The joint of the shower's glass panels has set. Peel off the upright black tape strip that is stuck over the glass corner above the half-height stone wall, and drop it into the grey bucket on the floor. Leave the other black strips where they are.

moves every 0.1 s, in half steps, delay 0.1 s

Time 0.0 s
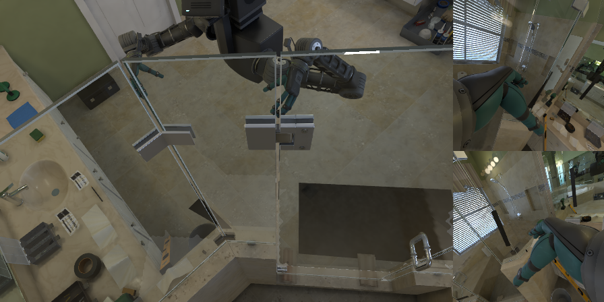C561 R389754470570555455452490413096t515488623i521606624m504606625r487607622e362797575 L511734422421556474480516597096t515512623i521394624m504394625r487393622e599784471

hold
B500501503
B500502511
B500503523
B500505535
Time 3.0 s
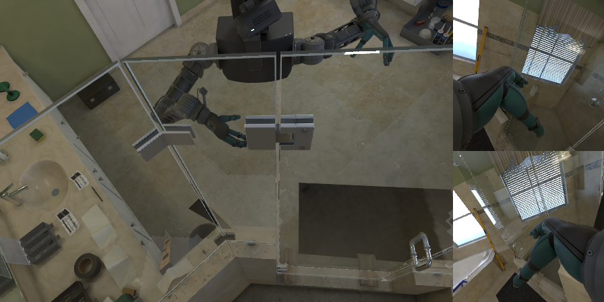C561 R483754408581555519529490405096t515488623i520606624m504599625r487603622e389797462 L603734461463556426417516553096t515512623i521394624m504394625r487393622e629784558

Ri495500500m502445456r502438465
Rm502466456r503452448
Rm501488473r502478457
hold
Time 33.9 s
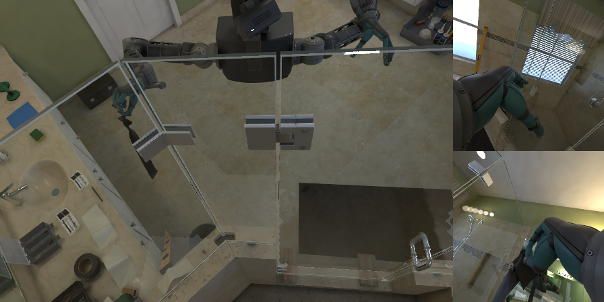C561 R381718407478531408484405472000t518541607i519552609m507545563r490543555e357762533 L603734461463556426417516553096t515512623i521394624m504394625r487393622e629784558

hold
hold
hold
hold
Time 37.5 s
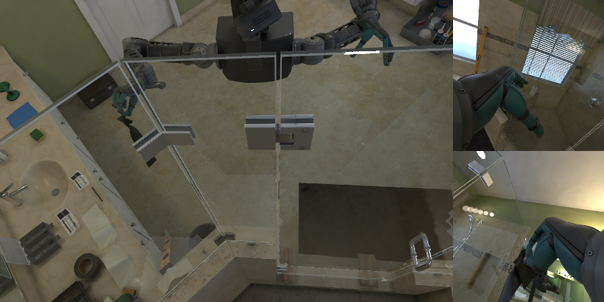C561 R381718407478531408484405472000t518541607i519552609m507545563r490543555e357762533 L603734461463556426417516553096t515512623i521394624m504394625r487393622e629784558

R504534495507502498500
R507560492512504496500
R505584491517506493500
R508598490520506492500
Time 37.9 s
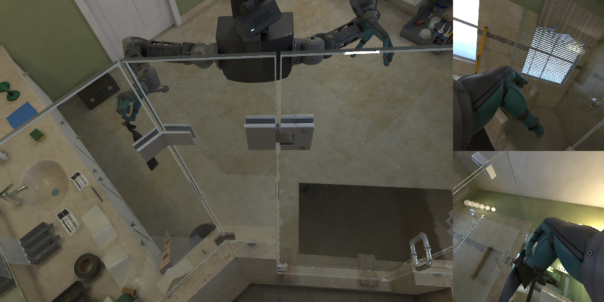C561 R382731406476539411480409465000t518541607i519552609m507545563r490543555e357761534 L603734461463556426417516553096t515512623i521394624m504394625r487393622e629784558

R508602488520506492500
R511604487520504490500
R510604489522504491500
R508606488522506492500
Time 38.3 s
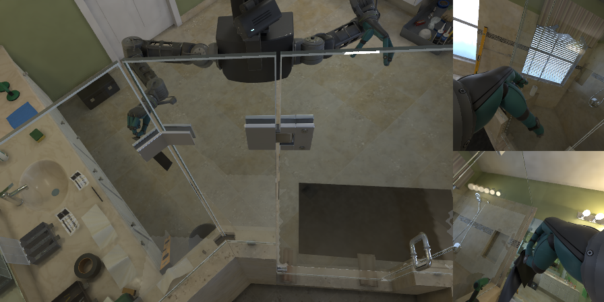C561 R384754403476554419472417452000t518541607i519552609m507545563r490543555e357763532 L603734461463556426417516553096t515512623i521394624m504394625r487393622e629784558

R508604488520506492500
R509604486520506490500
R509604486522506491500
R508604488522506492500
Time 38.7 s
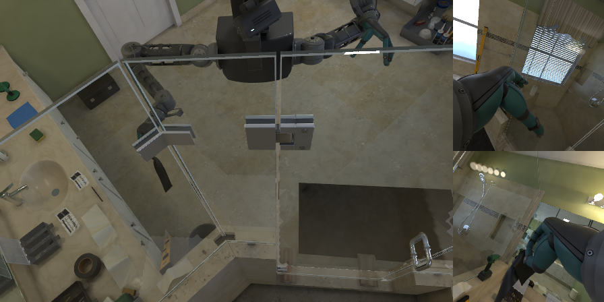C561 R386774401477565428465425443000t518541607i519552609m507545563r490543555e356766527 L603734461463556426417516553096t515512623i521394624m504394625r487393622e629783558

R508604488522506492500
R506604487522506491500
R509606486522506491500
R509604486520506492500
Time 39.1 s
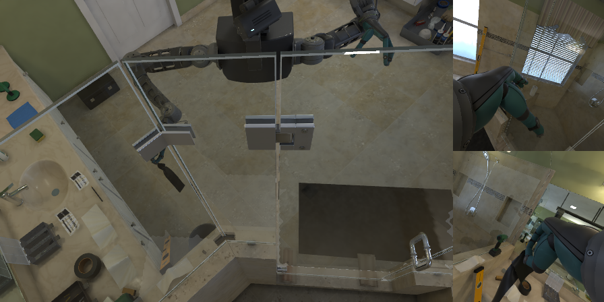C561 R388797398479577440458438434000t518541607i519552609m507545563r490543555e356774520 L603734461463556426417516553096t515512623i521394624m504394625r487393622e629783558

R509604486520506492500
R506604487520506492500
R508604488520506492500e512544466
R509600486520504492500e513542467
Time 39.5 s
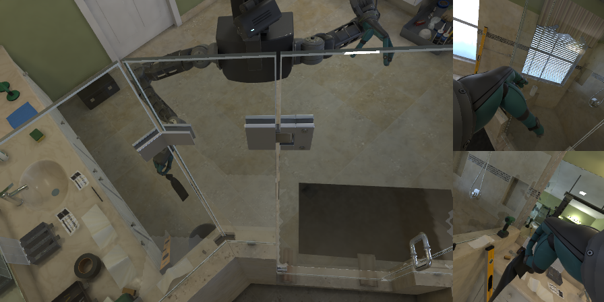C561 R390824396482588455451453427000t518541607i519552609m507545563r490543555e358787510 L603734461463556426417516553096t515512623i521394624m504394625r487393622e629783558

R506590487520504492500e515538469
R504570493515504494500
R504542495508502496500t504523482
R501520496
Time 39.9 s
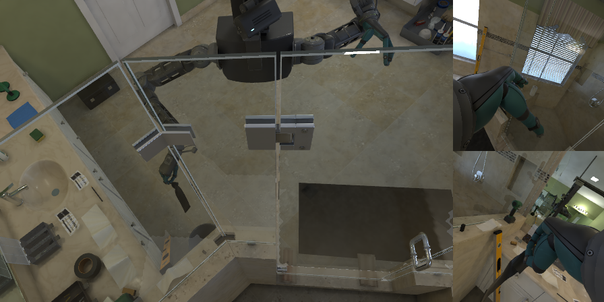C561 R391838394485592465447462424000t518541607i519552608m507545563r490543555e360793506 L603734461463556426417516553096t515512623i521394624m504394625r487393622e629783558

hold
R500500500
hold
hold
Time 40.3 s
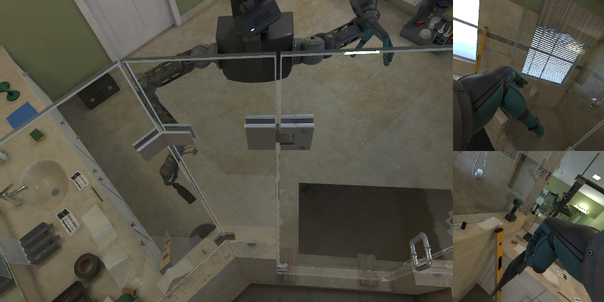C561 R391840394485593465447463424000t518541608i519552608m507545563r490543555e360794505 L603734461463556426417516553096t515512623i521394624m504394625r487393622e629783558

hold
hold
R499500502
R497500503500502500500 B500500501
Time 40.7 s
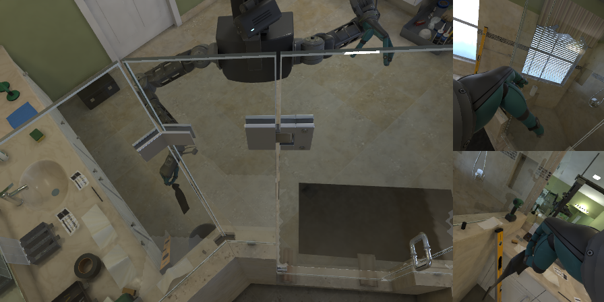C561 R391840394485593465447463424000t518541608i519552608m507545563r490543555e360794505 L603734461463556426417516553096t515512623i521394624m504394625r487393622e629783558

R491500508 B500500504
R485498512500504500500 B500500507
R480500516 B500500510
R477500520502504501500 B500500513
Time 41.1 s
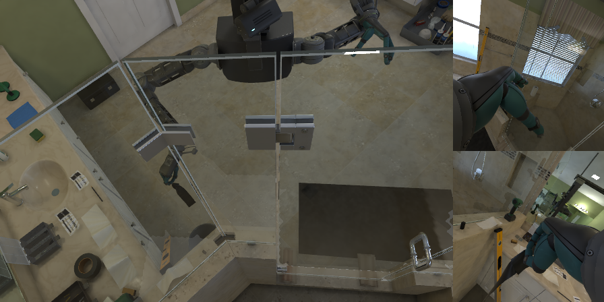C561 R391840394485593465446463424000t518541608i519552608m507545563r490543555e360793505 L604734463464556425416516552096t515512623i521394624m504394625r487393622e629783559

R473500523502506501500 B500500515
R468500525500508500500 B500500517
R465500528500508500500 B500500519
R462500531500508500500 B500500520
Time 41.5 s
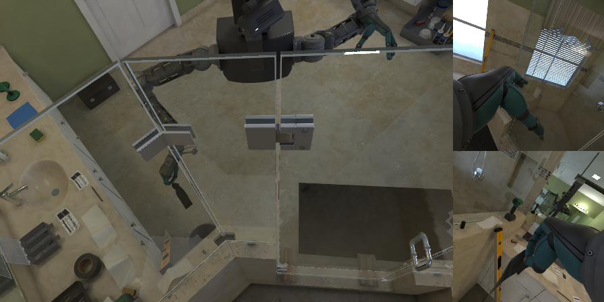C561 R391840394485593466447463424000t518541608i519552608m507545563r490543555e359787503 L607734468468556423413516547096t515512623i521394624m504394625r487393622e627784567

R459500533500508500500 B500500521
R459500535500510500500 B500500522
R459500535500510500500 B500500523
R458500537500510500500 B500500523
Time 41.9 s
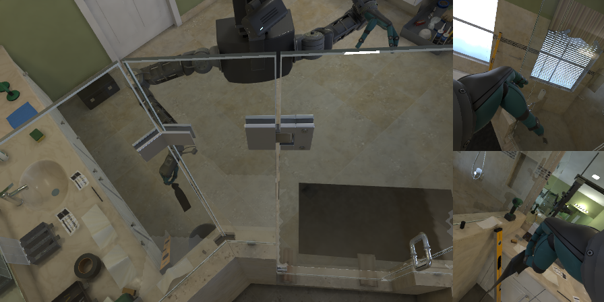C561 R391840394485593466446463424000t518541608i519552608m507545563r490543555e358781501 L610734475473556422411516542096t515512623i521394624m504394625r487393622e625784573

R458500537502510501500 B500500523
R459500535502508501500 B500500523
R462500531500508500500 B500500522
R463500530500508500500 B500500520
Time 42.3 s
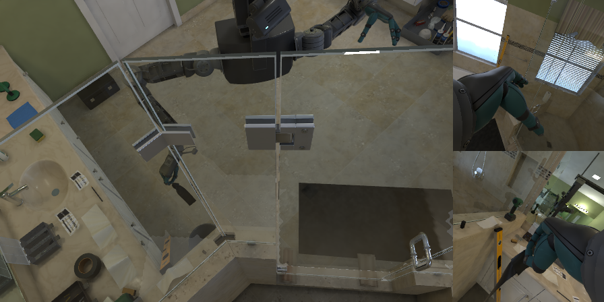C561 R391840394485593466447463424000t518541608i519552608m507545563r490543555e359771497 L614734483478556420408516536096t515512623i521394624m504394625r487393622e622784582

R466500526500508500500 B500500518
R470500526500506500500 B500500516
R473500523500506500500 B500500514
R477500518 B500500512
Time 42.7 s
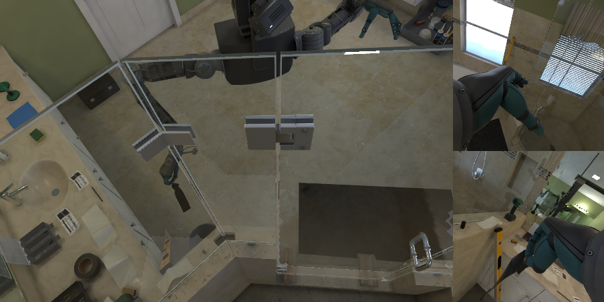C561 R391840394485593465447463424000t518541608i519552608m507545563r490543555e361764494 L616734489482556419406516531096t515512623i521394624m504394625r487393622e618784589

R483500513501504498500 B500500510
R489500509 B500500507
R494500504
R497500503
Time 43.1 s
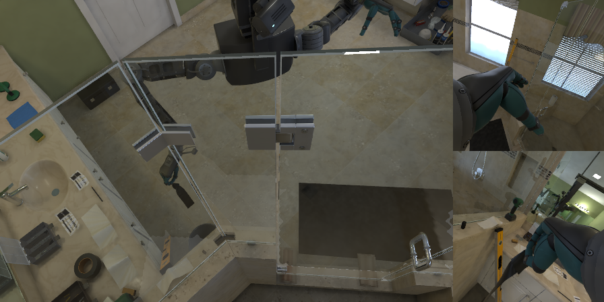C561 R391840394486593466447463424000t518541608i519552608m507545563r490543555e362760492 L617734492485556419405516529096t515512623i521394624m504394625r487393622e616784592

hold
hold
hold
hold
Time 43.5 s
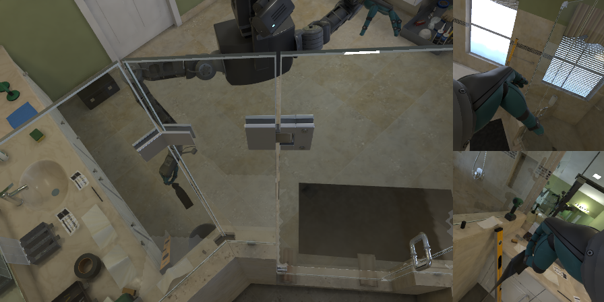C561 R391840394486593466447463424000t518541608i519552608m507545563r490543555e362760492 L617734492485556419405516529096t515512623i521394624m504394625r487393622e617783592

hold
hold
hold
R500504500 L500504500
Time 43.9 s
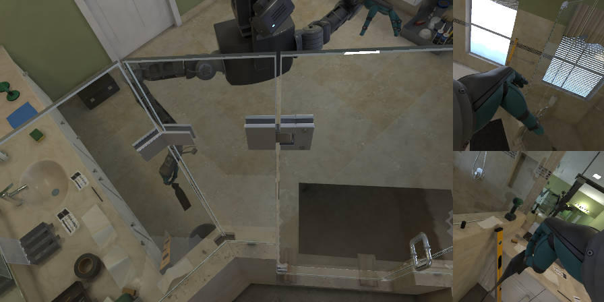C561 R391840394486593466447463424000t518541608i519552608m507545563r490543555e362760492 L617734492485556419405516529096t515512623i521394624m504394625r487393622e617783592

R500512500e500512500 L500512500e500512500
R500518500e500520500 L500518500e503520499
R500524500e499526502 L500524500e503524499
R500528500e499530502 L500530500e500530500
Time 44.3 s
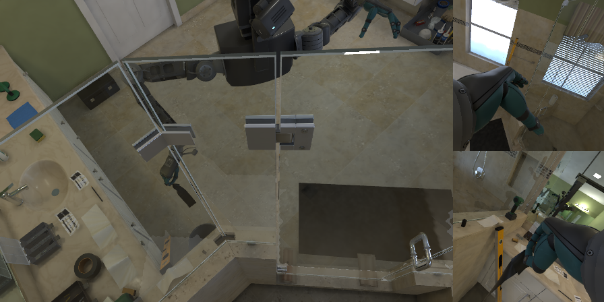C561 R391843394486593466447464424000t518541608i519552608m507545563r490543555e362762492 L617737492485556419405516529096t515512623i521394624m504394625r487393622e616786592

R500536500e500536500 L500536500e500536500
R500542500e501540498 L500542500e497540501
R500548500e501544498 L500548500e495548503
R500548500e501544498 L500548500e495546503
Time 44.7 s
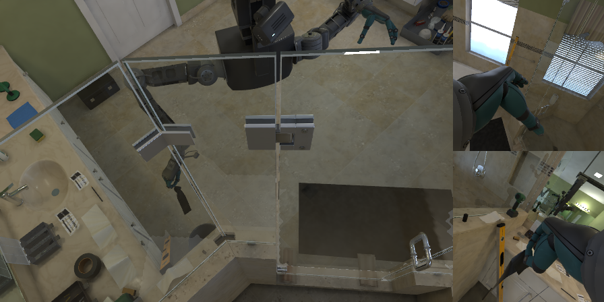C561 R391852394486593466447463424000t518541608i519552608m507545563r490543555e362770492 L617745492485556419405516529096t515512623i521394624m504394625r487393622e616794593

R500546500e501544498 L500546500e497546501
R500546500e500544500 L500546500e497546501
R500542500e500542500 L500542500e500542500
R500540500e500540500 L500540500e500540500
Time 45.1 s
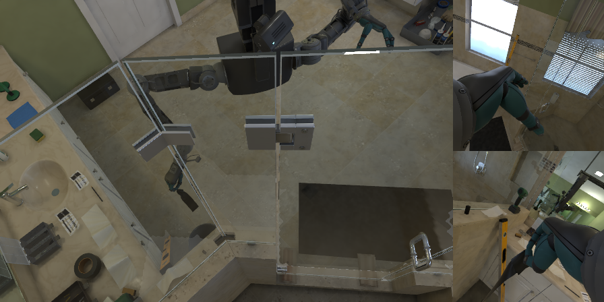C561 R391862394486593466447464424000t518541608i519552608m507545563r490543555e362779492 L617756492485556419405516529096t515512623i521394624m504394625r487393622e615804593

R500538500e499538502 L500536500e503538499
R498538499e500540500 L500538500e500540500
R500534500e500536500 L502536501e499536502
R500538500e500538500 L500538500e499538502
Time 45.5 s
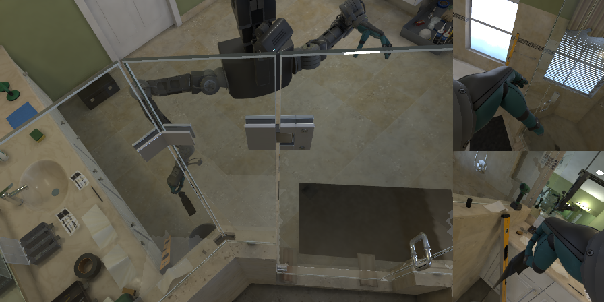C561 R390870394486593466447463424000t518541608i519552608m507545563r490543555e362788492 L617764492485556419405516529096t515512623i521394624m504394625r487393622e615812593

R500540500e500540500 L500540500e500540500
R500534500e500536500 L500536500e503536499
R500538500e500538500 L500538500e500538500
R500538500e500538500 L500536500e500536500
